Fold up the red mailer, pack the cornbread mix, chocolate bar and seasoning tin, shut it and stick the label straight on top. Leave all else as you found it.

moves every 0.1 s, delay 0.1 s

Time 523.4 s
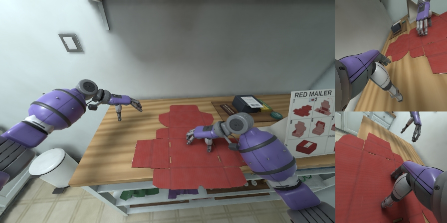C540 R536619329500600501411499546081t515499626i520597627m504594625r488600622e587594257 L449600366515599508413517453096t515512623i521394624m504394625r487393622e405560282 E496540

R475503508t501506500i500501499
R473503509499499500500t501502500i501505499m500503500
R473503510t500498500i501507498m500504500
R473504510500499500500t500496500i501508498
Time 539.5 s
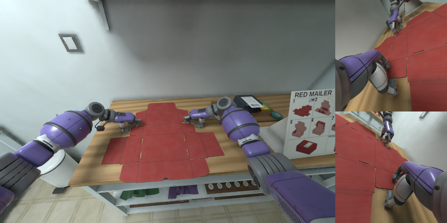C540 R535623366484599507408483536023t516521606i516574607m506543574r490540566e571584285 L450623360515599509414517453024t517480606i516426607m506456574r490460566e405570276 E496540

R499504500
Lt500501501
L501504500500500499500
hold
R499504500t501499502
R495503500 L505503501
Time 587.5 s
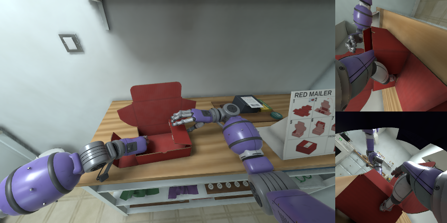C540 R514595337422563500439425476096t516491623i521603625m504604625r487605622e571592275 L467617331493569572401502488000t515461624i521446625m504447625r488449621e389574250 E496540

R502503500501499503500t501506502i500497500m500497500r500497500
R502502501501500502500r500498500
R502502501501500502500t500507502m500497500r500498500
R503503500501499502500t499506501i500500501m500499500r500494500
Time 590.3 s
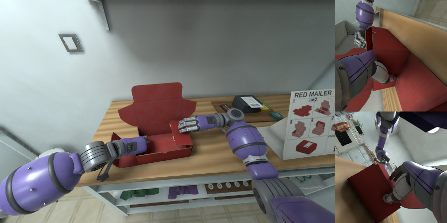C540 R519601337422560517439433457053t516515624i521582626m504584625r488580622e573594272 L467617331492570571401501488000t515461624i521446625m504447625r488449621e389575250 E496540

Rt499506500
Rt500506499i500495499m500497499r500497500
Rt500507499m500496500r500496500
R499500500i500496500
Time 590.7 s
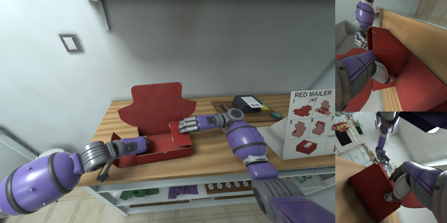C540 R519601337422560517439433457046t516518624i521577625m504580625r488576622e573594272 L467617331493570572401501488000t515461624i521446625m504447625r488449621e389575250 E496540

Rt500505499i500496500m500497500r500497500
Rt500505499i500496500m500497500r500497500
Rt500506500i500496500
Rm500498500r500498500
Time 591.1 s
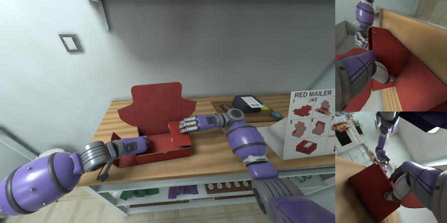C540 R519601337422560517439433457039t515521624i521574625m504576625r488572622e573594272 L467617331493570572401501488000t515461624i521446625m504447625r488449621e389575250 E496540

Rt501504500r500498500
Rt501503500
R499501500502501499500t500501500i500499500
R498502500505502498500t500501500i500501500r500501500
R498503500507503497500t499500500m500501500r500502500
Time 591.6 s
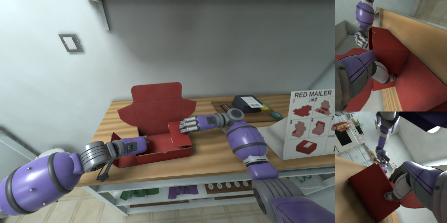C540 R519601337422560518438434457038t516521625i521573626m504575625r488570622e573595271 L467617331493570572401501488000t515461624i521446625m504447625r488449621e389575250 E496540

R498503500509503496500t500499500i500502500m500502500r500503500
R498503500509503496500t500501500i500499500m500499500r500501500
R498503500509503496500i500499500m500497500
R499503500508503496500t499501500i500499500r500501500 Lt500491497i500507497
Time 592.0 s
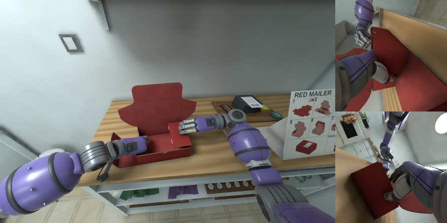C540 R519602338427562529433443452040t516520625i521575625m504576625r488572622e574596268 L467617331492570571401501488000t515461624i521446625m504447625r488449621e389575250 E496540

R499503500506503497500t499505499i500497499m500501500r500498500
R499502500504502498500t500508498i500496499m500501500
R499502501504502498500
R500502501504502498500i500496500m500499500r500498500
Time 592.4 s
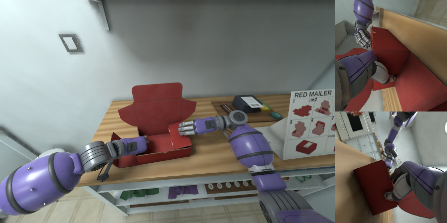C540 R519603338431562537429451450036t515523624i521573625m504575625r488571622e575598265 L467617331492570571401501488000t515461624i521447625m504447625r488449621e389575250 E496540

R500502500504502498500i500495500
R500502500504503498500t500504500
R500502501504503498500m500499500
R499503501503503497500t500504500r500499500
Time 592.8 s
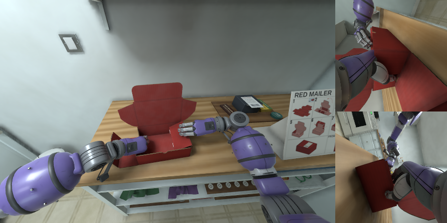C540 R519604338434562543426456450032t515526623i521571625m504574625r488569622e575599262 L467617331492570571401501488000t515461624i521447625m504447625r488449621e389575250 E496540

R498503501502504495500i500496500m500498500r500498500
R498504501502505493500t500504500i500495499
R497505501501506493500m500498500r500498500
R497505501501507493500i500495499m500498500r500498500e506501494
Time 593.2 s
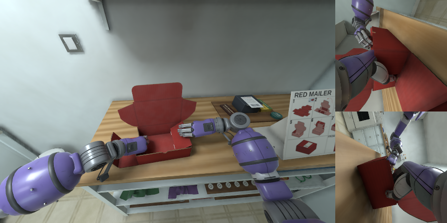C540 R519605338441564549420463453027t515528624i520570625m504572625r488568622e576599260 L467617331492570571401501488000t515461624i521447625m504447625r488449621e389575250 E496540

R497505501501507493500t501504499
R497505501501506493500t502506499i500495500m500498500
R497504502501506493500t502508498i500495499m500498499r500499500
R497504501501505494500t502508498i500494499m500497499r500499500
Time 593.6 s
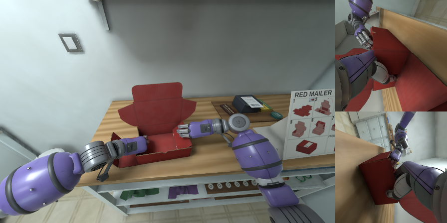C540 R519606339453568556413472460024t514530624i520567625m504570625r488566622e578599257 L467617331492570571401501488000t515461624i521447625m504447625r488449621e389575250 E496540

Rt502509498i500494499r500498500
Rt503510498i500494499m500498500
Rt503511497i500494498m500498500
Rt504512497i500494498m500498500r500499500
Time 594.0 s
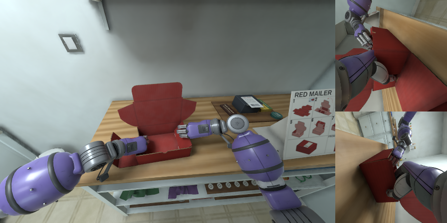C540 R519606339459570558409477464019t514532623i521564625m504567624r488564622e579600256 L467617331492570571401501488000t515461624i521447625m504447625r488449621e389575250 E496540

Rt504514496i500493498m500497500r500499500
Rt504514496i500492498
R498504501499500500500t504515496
R498507502t504516495i500491497m500498499r500499500
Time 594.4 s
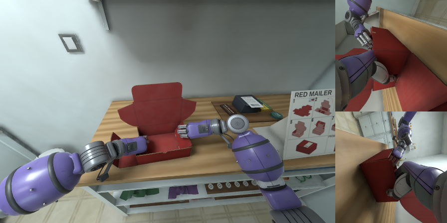C540 R519606339459570559409477464016t514533623i521563624m504564624r488563622e579600256 L467617331492569572401501488000t515461624i521447625m504447625r488449621e389575250 E496540

R499511502500500499500t504513497i500492498m500499500
R500514503t505509497i500493498m500501500
R499516503499502497500t506506499i499494499
R498517503499506493500t503506498
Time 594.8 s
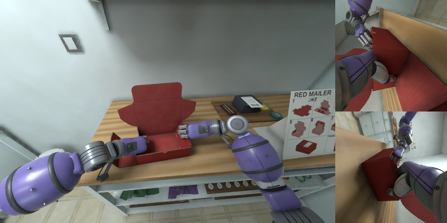C540 R520608340460570559409478465013t513536622i521565625m504563624r488562622e579600256 L466617332492569572401501488000t515461624i521447625m504447625r488449621e389575250 E496540

R498516501500507491500t501505499i500492499
R499514501501505493500t500505499i501492498
R499513501t501504499
R500510501r500498499
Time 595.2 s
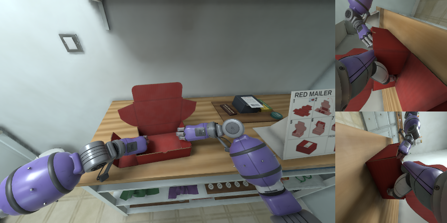C540 R520612340471572563405486472016t513535623i520567626m504566624r488562622e579601254 L467617331492570571401501488000t515461624i521447625m504447625r488449621e389575250 E496540

R500507501499500499500
hold
Rr500499500
hold
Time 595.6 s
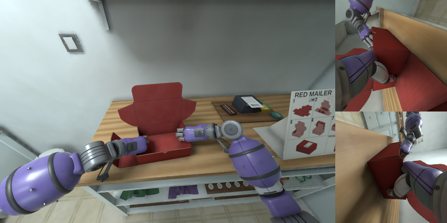C540 R519613340472572563405487473016t513535623i521566625m504565624r488562621e578601254 L467617331492570571401501488000t515461624i521447625m504447625r488449621e389575250 E496540

R501506501t503506499
R501507501
hold
R501509501
R501512501
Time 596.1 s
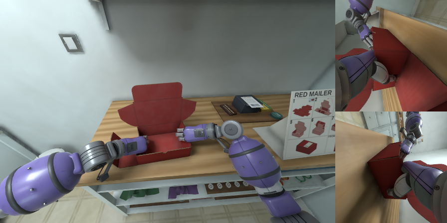C540 R520613340472572563405487473015t513535623i521566625m504565624r488562621e578601254 L467617331492570571401501488000t515461624i521447625m504447625r488449621e389575250 E496540

R500514500499500499500
R500514500500503496500
R500513500501505493500
R499512501502505492500t503507498i500494499m500499500
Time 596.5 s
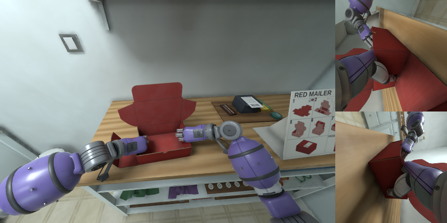C540 R520614340477574563403490477013t513535623i521563624m504565624r488561621e578601254 L467617332492570571401501488000t515461624i521447625m504447625r488449621e389575250 E496540

R498511501503504494500r500499500
R499510501503503497500t503506498
R499509500502501499500m500499500
Rr500499500
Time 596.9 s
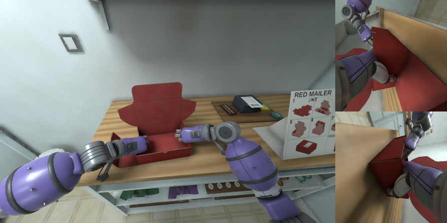C540 R520615340486575565402497482010t513537623i521560624m504564624r488560621e578601253 L467617331492570571401501488000t515461624i521447625m504447625r488449621e389575250 E496540

hold
R499507501502500499500t503511497i500495499m500498500r500498500
R499503501502501498500t504519493i499490497m500496499r500497499
R499500500502502498500
R498501500502501499500t504519492i499489496m500496498r500497499
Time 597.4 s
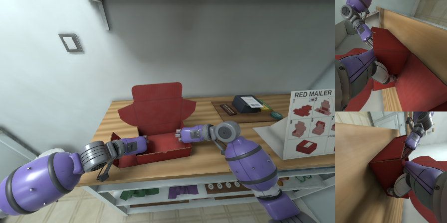C540 R520615340488575565401499483007t514538622i521559624m504562624r488559621e577601253 L467617331492570571401501488000t515461624i521447625m504447625r488449621e389575250 E496540

Rt504519492m500497499
Ri500489496
Rr500496499
Rt503520492
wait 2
R499501500500497503500t503518493i499490497m500498500
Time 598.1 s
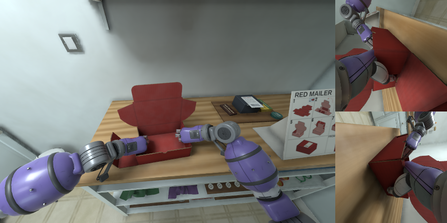C540 R520615340489574566401500484004t514539623i521558624m504559623r487559622e577602253 L467617331492569572401501488000t515461624i521447625m504447625r488449621e389575250 E496540

R499501500499493507500t502515494i499492497m500499500
R500501501499492509500t502513495i499494498m500500501r501497499
R501502501500492509500t502512496i500496499m500501501
R501505501500494507500t501512496i500497499m500501500r500499500
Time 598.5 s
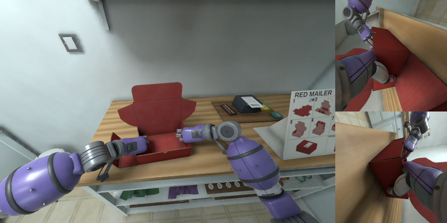C540 R520615340480575564403493478006t514537623i520557624m504559624r487558621e579601253 L467617331492569572401501488000t515461624i521447625m504447625r488449621e389575250 E496540

R501508501t500512496
R502511501i500498499
R502513501t500512496
R501513501502499499500t502512496i500497499r500498499
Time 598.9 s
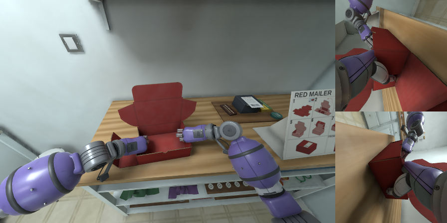C540 R520615340475574563404488476008t514535624i521557624m504560624r487558622e579601254 L467617332492570571401501488000t515461624i521447625m504447625r488449621e389575250 E496540

R500513501502501496500
R500513501503502495500t503510497
R499511501503502496500
R499506501502497502500r501498500
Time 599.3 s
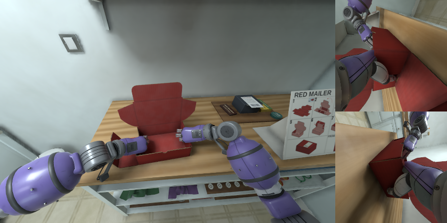C540 R520615340483575564402494480006t513537623i521557624m504560624r487558621e579601254 L467617332492570571401501488000t515461624i521447625m504447625r488449621e389575250 E496540

R501502501500491509500t503508498
R501503502501492509500
R501507502i500498499
R501511501501497503500t501511497i500499500r500500499
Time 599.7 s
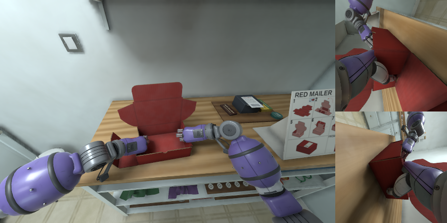C540 R520614340475574562404489475008t514535624i521557624m504560624r488557622e580600254 L467617331492570571401501488000t515461624i521447625m504447625r488449621e389575250 E496540

R501513501501497502500
R501513501501499499500t502511497i500498500r500499499
R500513501502502496500i500498499r500499500e495504493
R499512501503503495500e494505492
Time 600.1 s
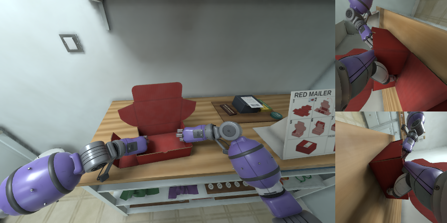C540 R520615340477574563403489477007t513536624i521557624m504560624r488558621e580600254 L467617331492569571401501488000t515461624i521447625m504447625r488449621e389575250 E496540

R498512500503504494500r500499500
hold
Rm500501500
hold
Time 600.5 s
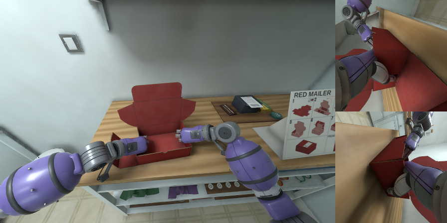C540 R520616340486575565402497482006t513538623i521558624m504560624r487559622e578601253 L467617331492569572401501488000t515461624i521447625m504447625r488449621e389575250 E496540

hold
R498507500502503496500t504513496i499495498m500499500r500497499
R497503500503505493500t504514495i499494498m500498500
R496502500503504495500t504514495
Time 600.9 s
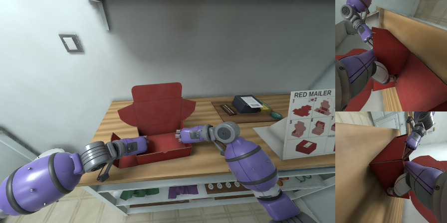C540 R520616340490575566401500485006t513538623i521558624m504560624r487558622e578601253 L467617331492570571401501488000t515461624i521447625m504447625r488449621e389575250 E496540

R497502500501502498500
Ri500494498 L498506500
hold
hold
hold
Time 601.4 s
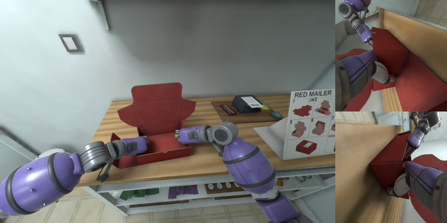C540 R520616340495574567401504487006t513538623i520557624m504559624r487558622e577602253 L467617331492570571401501488000t515461624i521446625m504447625r488449621e389575250 E496540

R498502500500500500500 L498503500t500495499i500503499
Rt503515495 L498500500t499500500i500501500
Lt500501500i500499500m500499500r500499500
R499502500 L500500501t500501500i500498500m500498500r500498500
Rt503514495 Lt500502500i500498500m500497500r500497500
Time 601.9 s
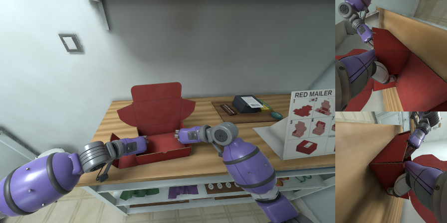C540 R519615340495574567401504487005t513538623i521557624m504559624r487558622e577602252 L466617331492569572401501488001t516463625i521446626m504447625r488449621e389574249 E496540

L500501500t500502500i500497500m500496500r500496500
Lt499504499i500497500m500496500r500496500
Lt500502499
Lm500499500r500499500
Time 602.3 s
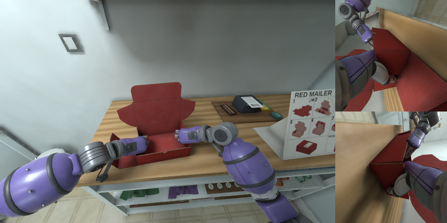C540 R519616340495574567401504487005t513538623i521558624m504559624r487558622e577602252 L466616331492568572401501488007t515465625i521443625m504443625r488445621e389575249 E496540

Lt500502500i500498500m500497500r500497500
Lt500503500i500497500m500496500r500495500
Li500497500r500495500
hold
